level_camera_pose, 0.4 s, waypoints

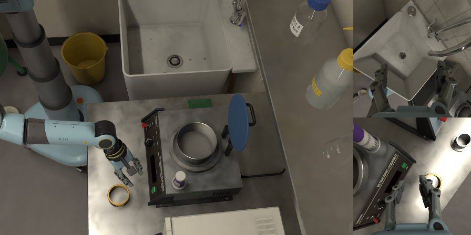R -65 1249 407, 36 90 -26, -76 12 -65, 37. L 66 1101 1285, 41 91 5, 72 -29 -64, 104. Camera 1378, 6 89 45, 100 -6 0
R484812352536590474424512435037 L516775571541591505572471436104

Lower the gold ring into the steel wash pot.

R461824341530591470420506440037
